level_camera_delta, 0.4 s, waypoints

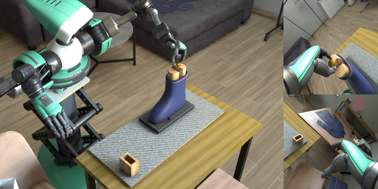R -307 861 890, 0 100 0, 80 0 -59, 96, tips 15 -12 123, 21 106 124, 4 106 125, -13 107 122, -28 104 102. L 175 921 1389, -2 100 -2, -83 -2 -55, 16, tips 18 -26 124, 15 -68 125, 7 -44 69, -10 -41 62, -21 -41 56. Camera 1239, 0 63 78, 100 0 0

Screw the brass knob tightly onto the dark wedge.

R500500500 L500500500500500500485t493488498i506512497m500500499r500500500l500500500
